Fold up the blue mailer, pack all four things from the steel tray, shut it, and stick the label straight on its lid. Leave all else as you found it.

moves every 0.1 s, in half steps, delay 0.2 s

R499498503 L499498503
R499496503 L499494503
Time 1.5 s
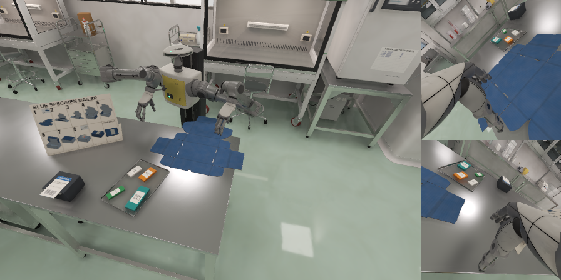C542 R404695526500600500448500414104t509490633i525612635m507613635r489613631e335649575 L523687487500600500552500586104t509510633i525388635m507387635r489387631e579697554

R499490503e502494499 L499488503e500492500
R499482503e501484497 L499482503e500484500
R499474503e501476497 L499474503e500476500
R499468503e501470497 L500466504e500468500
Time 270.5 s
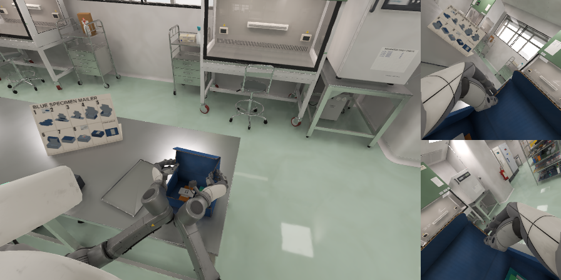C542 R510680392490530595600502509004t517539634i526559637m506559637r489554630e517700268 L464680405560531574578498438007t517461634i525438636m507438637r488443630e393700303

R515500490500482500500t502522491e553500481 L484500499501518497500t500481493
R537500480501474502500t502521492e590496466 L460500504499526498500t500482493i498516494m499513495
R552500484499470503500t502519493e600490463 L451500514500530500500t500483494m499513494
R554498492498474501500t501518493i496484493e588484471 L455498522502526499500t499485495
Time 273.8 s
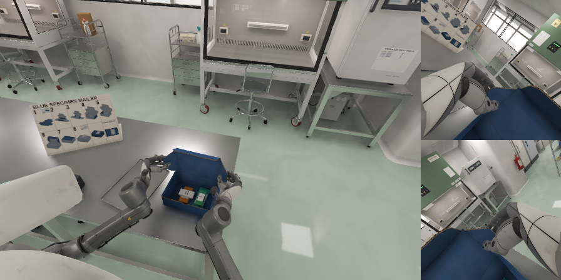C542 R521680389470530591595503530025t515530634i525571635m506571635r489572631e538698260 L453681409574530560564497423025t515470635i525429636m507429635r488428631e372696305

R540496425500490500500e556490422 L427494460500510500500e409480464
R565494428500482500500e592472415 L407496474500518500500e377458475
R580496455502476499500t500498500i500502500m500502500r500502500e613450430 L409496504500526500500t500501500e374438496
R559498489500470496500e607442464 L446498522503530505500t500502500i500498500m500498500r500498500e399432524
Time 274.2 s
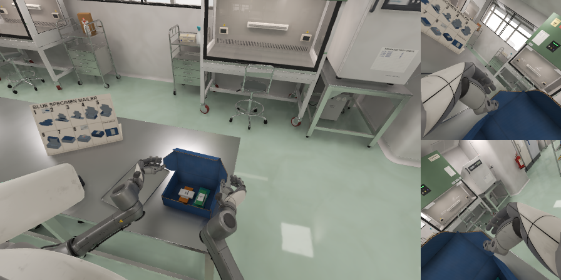C542 R525680381467531589594503533025t515530634i525571635m506571635r489572631e544697251 L445680405576530558561497421025t515470635i525429636m507429635r488428631e362694300

R526498512497468488500e590442499 L487498524505532511500t500501500i500499500m500499500r500499500
R508494521497468484500t500498500i500502500m500502500r500502500e582440518 L507496523505534515500t500503500i500497500m500497500r500497500
R503494521497466484500 L508492521505534515500t500501500i500500499m499500500r501500500
R502492519497466484500t499497500i500503500m500503500r500503500 L506492517507534514500t499503500i500497500m500497500r500497500
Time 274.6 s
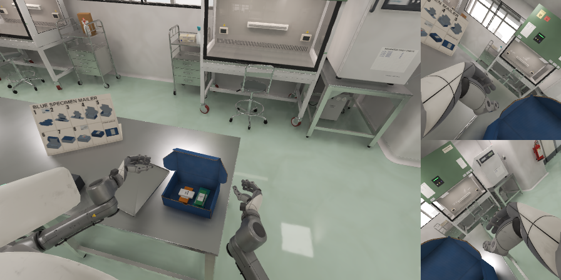C542 R536680376450533580585500553028t515528634i525573635m506573635r489573631e566686243 L434680407585533540543501410028t515471635i525427636m507427635r488427631e340681304

R504492518498466483500t500498500i500501500m500502500r500502500 L508494516507534514500t500500499i500499500m500499500r500499500
R505492520498466483500t499497500i500503500m500503500r500503500 L509494518506534517500t499503500i500496500m500496500r500496500
R503494521497466484500t500499500i500501500m500501500r500501500 L510494520506534517500t500501500i500499500m500499500r500499500
R501494521497466484500t499496500i500504500m500504500r500504500 L509494522507534514500t499504500i500496500m500497500r500497500
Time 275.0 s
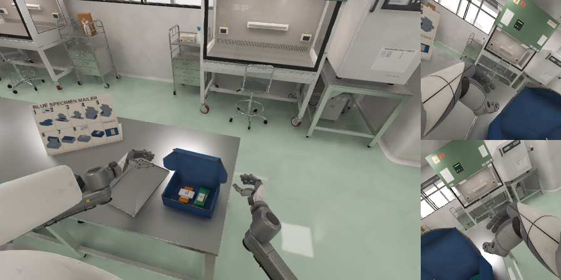C542 R536679381436541565569491572034t514526634i525576635m506576635r489576631e582672248 L436679410589541520518508402032t515473634i525425636m507425635r488424631e331666317

R501494521497466484500t500498500i500501500m500501500r500501500 L510492520507532514500t500501500i500499500m500499500r500499500
R503492521497466484500t499496500i500504500m500504500r500504500 L509492518506534517500t499504500i500496500m500496500r500496500
R503492521497466484500t500499500i500501500m500501500r500501500 L510492520506534517500t500501500i500499500m500499500r500499500
R503494521496466482500t499496500i500504500m500504500r500504500 L510492520508534516500t499504500i500496500m500496500r500496500
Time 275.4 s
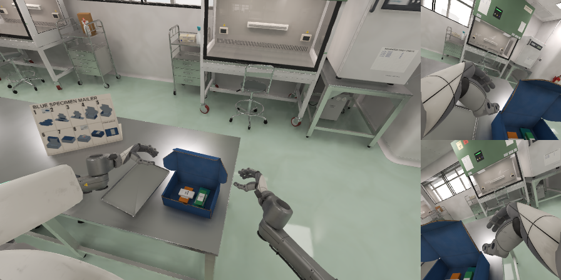C542 R536679385427550547547486587040t514523634i525579635m506579635r489580631e593655258 L438679414587550500491514401038t514476634i525422636m506422635r489422631e328649331

R502494523496466482500t500499500i500501500m500501500r500501500 L511494519508534516500t500501500i500499500m500499500r500499500
R502492523498466483500t499496500i500504500m500504500r500504500 L510492520508534516500t499504500i500497500m500496500r500496500
R501492521498466483500t500499500i500501500m500501500r500501500 L511492519506534517500t500501500i500499500m500499500r500499500e546440558
R501492520496466482500t499496500i500504500m500504500r500504500e485422580 L511492519506532517500t499504500i500496500m500497500r500496500e551450555
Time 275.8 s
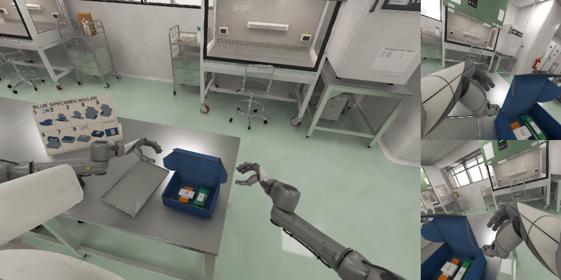C542 R536678389424560526521484596046t513520634i525582635m506582635r489583631e599634271 L440679418578560481465516408044t514479634i525419636m507419635r488418631e332630345

R499492521496466482500t500499500i500501500m500501500r500501500 L512492516506534517500t500501500i500499500m500499500r500499500e559462554
R497494521496466482500t499496500i500504500m500504500r500504500 L513492518508534516500t499504500i500497500m500497500r500497500e565468551
R499494521497468484500t499496500i499504500r500504500 L514494515507532514500t499505500i500495500m500495500r500496500
R501494511499480489500r500503500 L509494509504520509500r500496500
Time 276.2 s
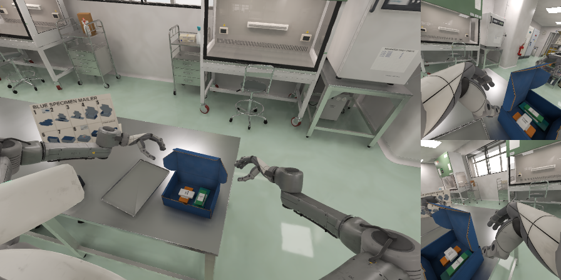C542 R537678393428569506494485599053t513517634i525585635m506585635r489586631e597618287 L442678422563569466441515421050t513482634i525416636m507416636r488415631e341619357

R499496503i500501500
R498496496
R498496496499500498500
hold
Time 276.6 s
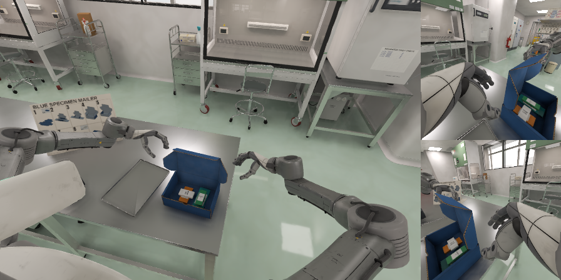C542 R537677396433574495478487597059t512513634i525589635m506588635r489589631e593612295 L444678424553574459429513431059t512487634i525411636m507411636r488411631e349616362

hold
R499500498
hold
hold
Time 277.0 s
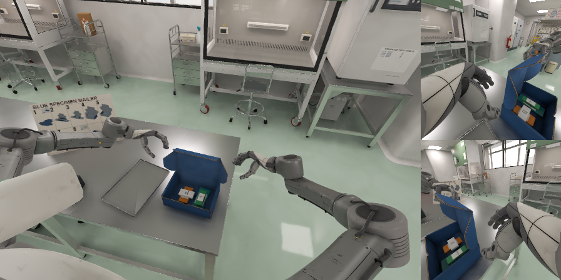C542 R537677396434575494478487597060t512513634i525589635m506588635r489589631e593611296 L443677424553574459429513431060t512487634i525411636m507411636r488411631e349616362

R497498495
hold
hold
hold
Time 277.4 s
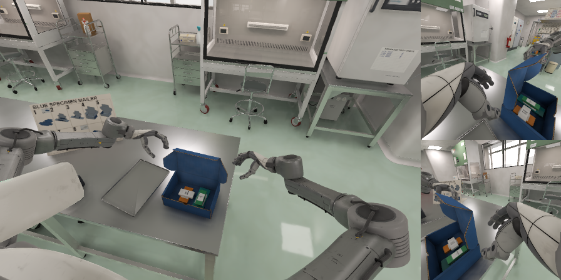C542 R537677396434575494478487597060t512513634i525589635m506588635r489589631e593611296 L443677424553575459429513431060t512487634i525411636m507411636r488411631e349616362

R455498508498502501500 L539498484499500503500
R412496516497502499500 L576496472497500504500
R407496518496502497500 L581496470497500504500
R421496516 L569496473
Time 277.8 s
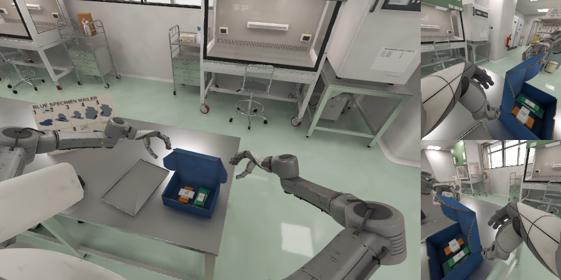C542 R530677397433574494479488597060t512513634i525589635m506588635r489589631e592611297 L449677422552575459429512431060t512487634i525411636m507411636r488411631e350615363

R432496511 L559498471
R440498504503498501500t500501500 L554498469501502497500
R456504483516492506500 L527502465510508489500
R475510463527488509500 L502508457518512478500
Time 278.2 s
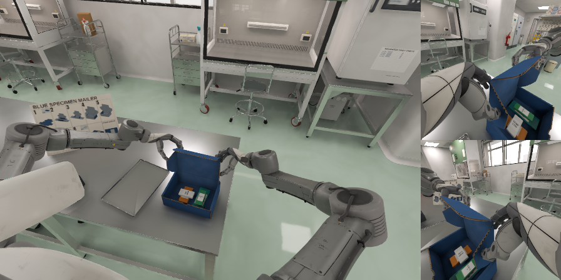C542 R513677401434575493479490597061t512511634i525589635m506588635r489589631e587610305 L464677416551575458428510431061t512488634i525411636m507411636r488411631e357614366

R486512453532486511500t500502500 L486512453520514473500t500498500
R489512454535486512500 L485514454519516471500t500498499
R490518456533486513500 L485520456522516472500t500498499
R491526458533484513500t500503500 L486524458522516472500i500501500
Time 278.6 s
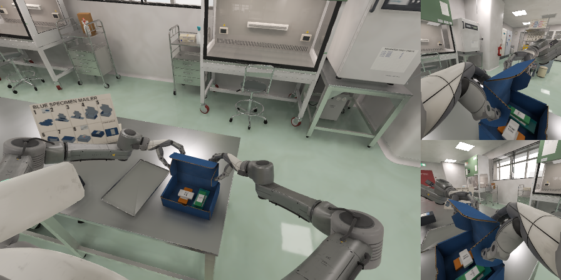C542 R508679394430572501471470591061t512512634i525589635m506588635r489589631e589624299 L465679408559572462425530441061t512488634i525411636m507411636r488411631e352625362

R490530460532482511500 L487530460520518473500t500498500
R491534462532480511500e477586476 L487534464518520473500
R492536469529476510500i500498500e472574487 L489536468517524476500
R493538472527474509500 L491538473516526479500
